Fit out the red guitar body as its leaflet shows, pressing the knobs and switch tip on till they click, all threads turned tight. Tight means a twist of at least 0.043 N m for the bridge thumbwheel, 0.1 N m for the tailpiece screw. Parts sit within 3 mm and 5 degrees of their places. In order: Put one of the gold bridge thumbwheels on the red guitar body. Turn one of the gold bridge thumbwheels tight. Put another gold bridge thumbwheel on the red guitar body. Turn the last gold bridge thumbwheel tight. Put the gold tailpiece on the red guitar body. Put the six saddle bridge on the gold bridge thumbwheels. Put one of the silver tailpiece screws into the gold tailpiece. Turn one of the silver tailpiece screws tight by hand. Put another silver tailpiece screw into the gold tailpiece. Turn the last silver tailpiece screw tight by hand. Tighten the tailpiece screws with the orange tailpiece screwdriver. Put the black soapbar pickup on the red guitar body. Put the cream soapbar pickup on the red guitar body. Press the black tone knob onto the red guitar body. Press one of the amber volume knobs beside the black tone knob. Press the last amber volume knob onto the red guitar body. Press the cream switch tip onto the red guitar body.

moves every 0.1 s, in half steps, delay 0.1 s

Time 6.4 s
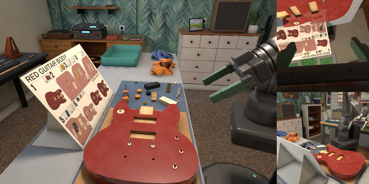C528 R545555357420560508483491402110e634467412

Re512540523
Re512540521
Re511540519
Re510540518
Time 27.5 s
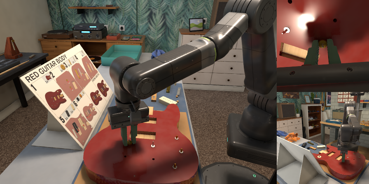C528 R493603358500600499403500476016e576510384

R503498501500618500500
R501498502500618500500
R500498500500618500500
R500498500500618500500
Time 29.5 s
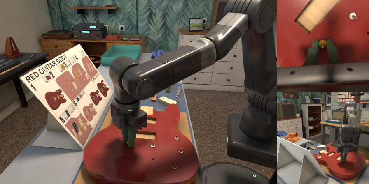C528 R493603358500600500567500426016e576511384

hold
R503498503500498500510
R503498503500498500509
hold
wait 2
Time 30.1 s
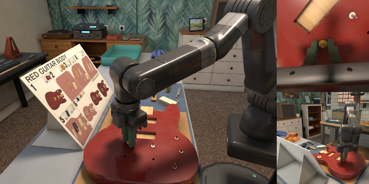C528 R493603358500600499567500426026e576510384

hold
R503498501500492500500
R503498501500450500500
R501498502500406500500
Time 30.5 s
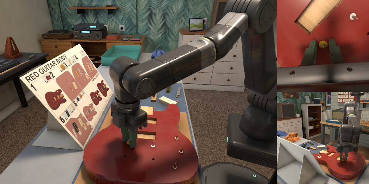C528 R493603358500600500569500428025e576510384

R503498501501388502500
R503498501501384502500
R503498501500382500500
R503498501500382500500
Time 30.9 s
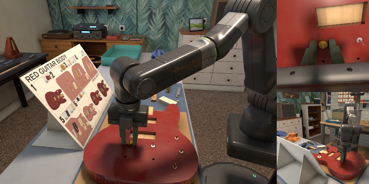C528 R493603358499600500600501498025e576510384

R503498501500382500500
R503498501500382500500
R502498499500384500500
R502498499500384500500
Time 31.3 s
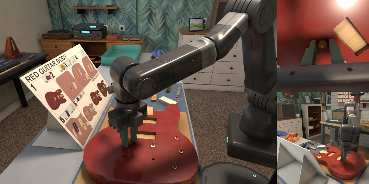C528 R493603358500600500564500577025e576510384

R503498501500382500500
R501498502500382500500
R501498502500382500500
R503498501500382500500
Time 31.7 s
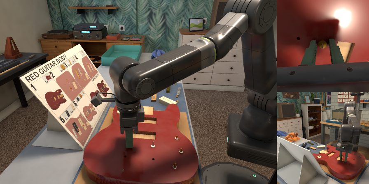C528 R493603358500600500480500598025e575510384

R503498501501384502500
R503498501501384502500
R503498501500382500500
R503498501500382500500
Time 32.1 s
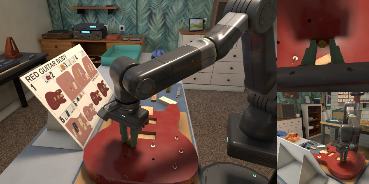C528 R493603358500600500411500546025e576510384

R503498501500382500500
R503498501500382500500
R502498499500384500500
R502498499500384500500
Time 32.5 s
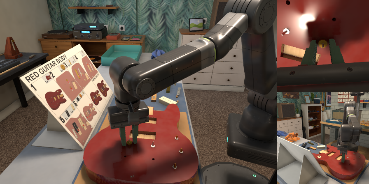C528 R493603358500600500409500459025e575510384

R503498501500382500500
R503498501498390501475
R503498501498432501500
hold
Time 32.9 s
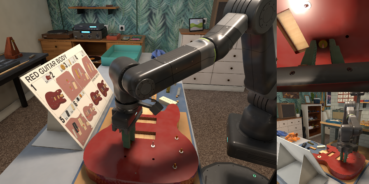C528 R493603358500600500472500404025e575511384

hold
R503496501501500502500
hold
R503496501500508500500
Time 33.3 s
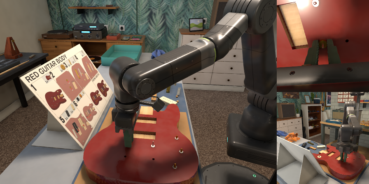C528 R493603358500600500482500402016e576510384

R503496501500550500500
R503496501500594500500
R503498501500614500500
R503498501500616500500
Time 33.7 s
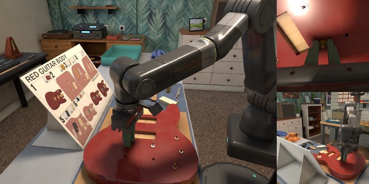C528 R493603358500600500447500415016e576510384

R501498502500616500500
R501498502500618500500
R501498502500618500500
R501498502500618500500
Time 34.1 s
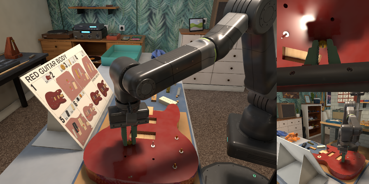C528 R493603358500600500401500487016e576510384

R501498502500618500500
R501498502500616500500
R501498502500616500500
R501498502500618500500
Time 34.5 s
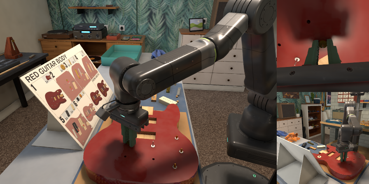C528 R493603358500600500428500569016e575511384

R501498502500618500500
R501498502501618502500
R501496502501618502500
R501496502500618500500
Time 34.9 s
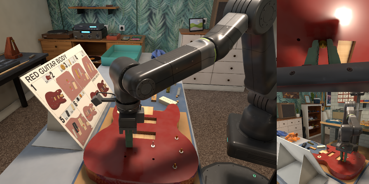C528 R493603358500600500509500600016e576511384

R501498502500618500500
R501498502500616500500
R501498504501616502500
R501496504501618502500
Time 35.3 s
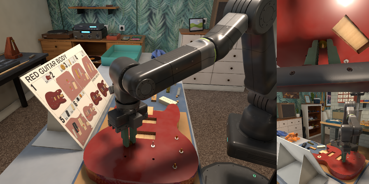C528 R493603358500600500583500556016e575511384

R501498504500618500500
R501498504500618500500
R501498504500618500500
R501496504500608500500
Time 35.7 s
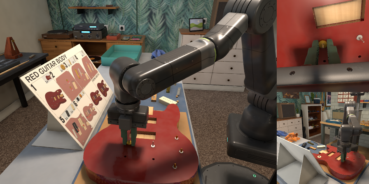C528 R493603358500600500595500470016e576510384

R501496504500568500500
hold
hold
hold
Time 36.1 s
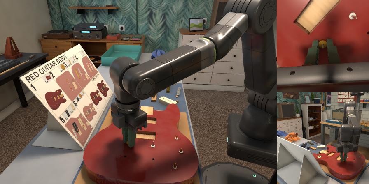C528 R493603358500600499567499426016e576510384

R503498501500500500500
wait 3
R503498501500500500510
R503498501500500500509
hold
hold
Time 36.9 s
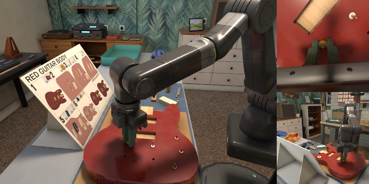C528 R493603358500600499567499426016e576510384

hold
hold
R501498502501480502500
R501498502501436502500
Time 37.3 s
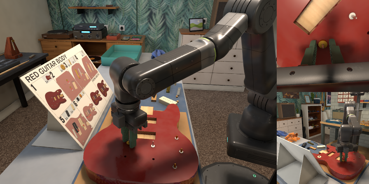C528 R493603358500600499568499427025e576510384

R503496501502400499500
R503498501502386499500
R503498501500382500500
R503498501498382501500
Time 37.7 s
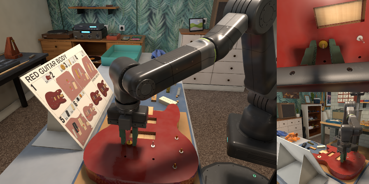C528 R493603358500600500600500493025e575511384

R503498501498384501500
R503498501500384500500
R503498501500384500500
R503498501500384500500
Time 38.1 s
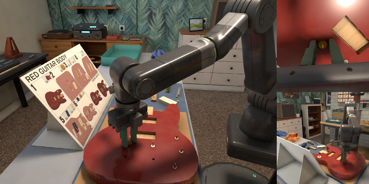C528 R493603358500600500568500573025e576510384

R503498501500384500500
R503498501500384500500
R503498501500384500500
R501498502501384502500
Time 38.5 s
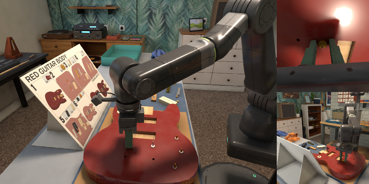C528 R493603358500600500487500599025e575510384

R501498502501384502500
R502498499500382500500
R502498499500382500500
R503498501500384500500
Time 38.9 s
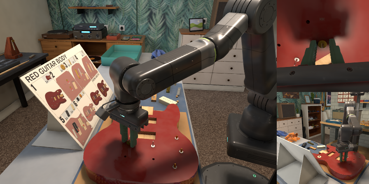C528 R493603358500600500415500552025e575510384

R503496501500402500475
R503498501500448500500
R503498501
hold
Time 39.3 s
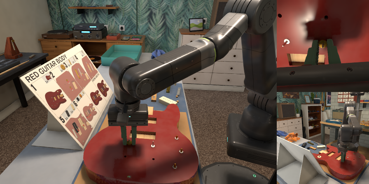C528 R493603358500600500400500499016e575511384

R501498502501518502500
R501498502501562502500
R501498502500598500500
R501498502498610501500
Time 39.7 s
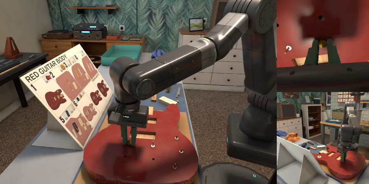C528 R493603358500600500404500529016e576511384

R501498502498612501500
R501498502500614500500
R501498502500614500500
R501498502500614500500
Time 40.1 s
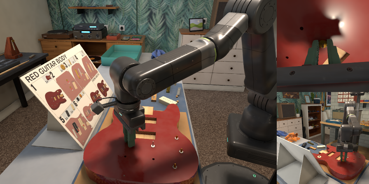C528 R493603358500600500459500591016e576510384

R501498502500614500500
R501498502500612500500
R501498502500612500500
R501498502500614500500
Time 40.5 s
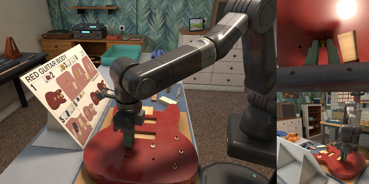C528 R493603358500600499543500591016e576510384

R501498504500614500500
R501498504502614499500
R501498504502614499500
R503498501500614500500
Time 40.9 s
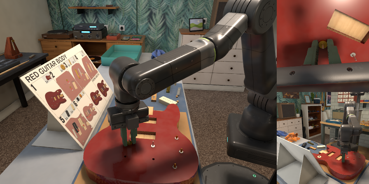C528 R493603358501600500596499527017e575511384

R502498499501614502500
R500498500501612502500
R500498500500600500500
R501498502500570500500
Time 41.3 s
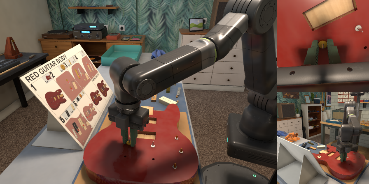C528 R493603358500600500584500446017e576511384

R501498502501540502500
hold
hold
R501498502500500500510
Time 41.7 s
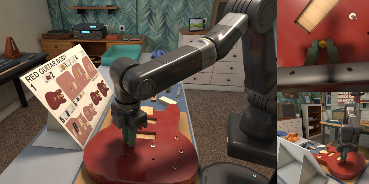C528 R493603358500600500567500426016e576510384

R501498502500500500509
hold
hold
hold
hold
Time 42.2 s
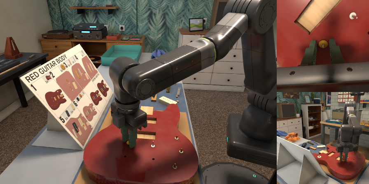C528 R493603358500600500567500426025e575511384

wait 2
R503484501
R504466505498498501500
R505450526498490501500
R504444554500480500500
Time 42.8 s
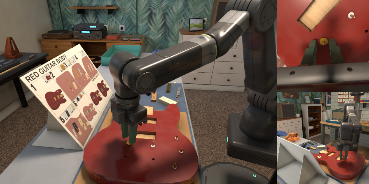C528 R493598359500600500568500427025e576509385

R505454585500466500500
R505474611500454500500
R506488623500450500500
R506496623502450499503
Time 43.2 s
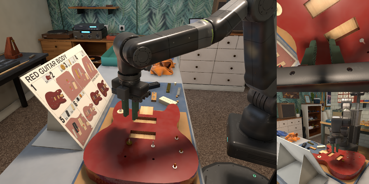C528 R494590379500600499586500449025e580504394

R506498623502450499500
R506498623500450500500
R506498623501450502500
R506498623501448502500
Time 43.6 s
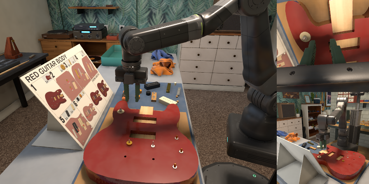C528 R494590406500600499599500485028e582501405

R506498623502448499500
R506498623502450499500
R506498623500450500500
R506498623500450500503
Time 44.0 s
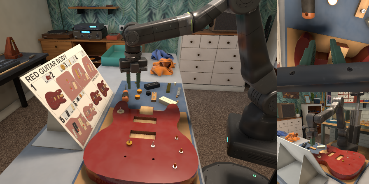C528 R495590433500600499597500523028e581501416

R506500623503450501500
R506500623503448501500
R507498623500448500500
R507498621500450500500
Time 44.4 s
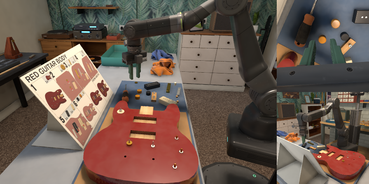C528 R495590461500600499581500559031e578503427

R505504615502454499500
R504512607503456501500
R504526594501460502500
R503538582500466500500
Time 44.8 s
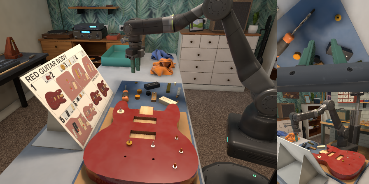C528 R496592485500600499556501583031e574508439

R504550558502476499500
R504554535503486501500
R503542514503492501500
R501526504
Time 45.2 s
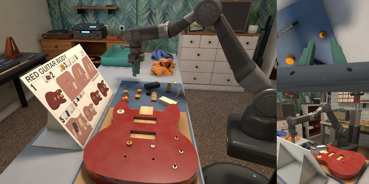C528 R496603497500600500542500591031e569514447

R500510500500500500500
hold
R502498499
hold
hold
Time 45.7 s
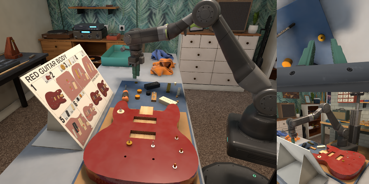C528 R496606497500600500541500591031e568515447

hold
R501498496
hold
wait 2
R501512497
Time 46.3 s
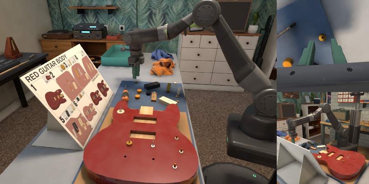C528 R496606497500600500541500591031e568515447

R501526497
R501532497
R502530499
R502526499
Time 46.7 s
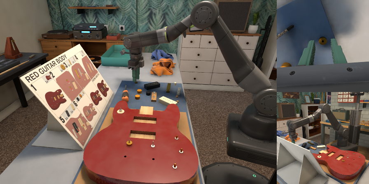C528 R496611496500600500541500591031e567517448

R502520499
hold
R502500499
R502500499500500500469
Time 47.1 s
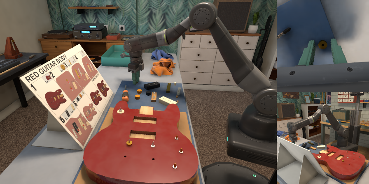C528 R496615496500600500541500591031e566518448

hold
hold
hold
hold
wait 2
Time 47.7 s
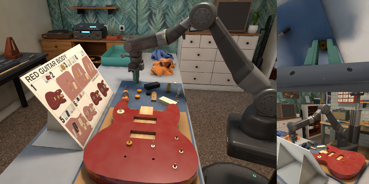C528 R496615496500600500541500591016e566518448

hold
R502484499
R501464497
R501436491500494500500
R503416478500482500500
R507414447500458500500
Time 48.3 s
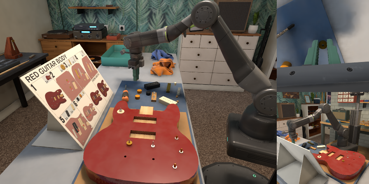C528 R496608496500600500540500592016e568516447

R510426414500434500500
R512452392500416500500
R515476380500406500500
R513490376500402500500
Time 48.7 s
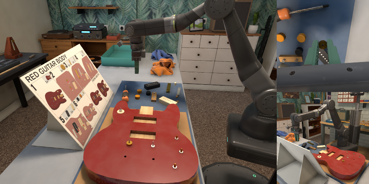C528 R498592479500600500495500600016e576506437

R513496376500402500500
R515498376498402501500
R515498376498402501500
R515498376500402500500
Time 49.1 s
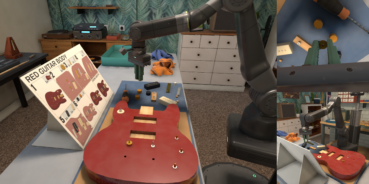C528 R501591452500600500428500569016e583500424

R513500376500402500500
R514498378499402498500
R514498378499400498500
R515498376498400501500
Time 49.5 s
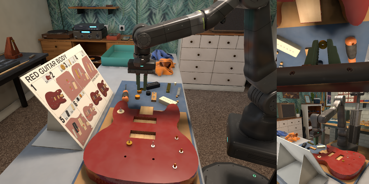C528 R504591424500600501400500501016e589497414

R515498376498402501500
R516498378498402501500
R514498378498402501500
R515498380498404501500
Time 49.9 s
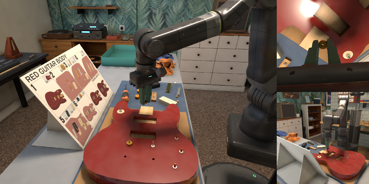C528 R507591397500600501427500432016e592496404

R514500383498406501500
R514502389498410501500
R513508400500418500500
R511514418500432500500
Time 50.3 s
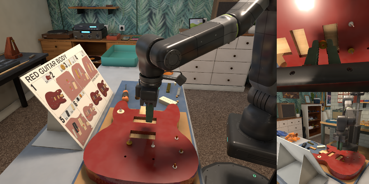C528 R510592371500600500490500401016e592497394

R507518436497448499500
R504520463497468499500
R503516484498486501500
R502510495
